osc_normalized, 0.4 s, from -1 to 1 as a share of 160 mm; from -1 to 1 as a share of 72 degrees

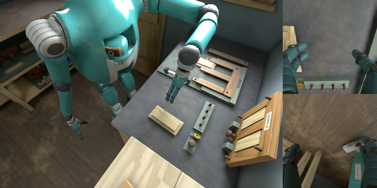R -34 -403 357, 23 4 -97, -78 61 -16, 126, tips 0 -75 146, 12 74 147, -12 74 147. L 431 71 910, 0 1 -100, -12 99 1, 96, tips 0 57 145, 12 -56 147, -12 -56 147. Base. Camera 577 -313 1461, -40 39 -83, 71 70 -1

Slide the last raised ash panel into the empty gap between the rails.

[0.000, 0.000, 0.000, 0.000, 0.000, 0.000, -1.00, 0.000, 0.000, 0.000, 0.000, 0.000, 0.000, 0.000, 0.000, 0.000, 0.090, -0.543, -0.033, 0.001, 0.004, -0.016, -0.53, 0.000, 0.000, 0.000, 0.000, 0.000, 0.000, 0.000, 0.000, 0.000, 0.000, 0.000, 0.000]
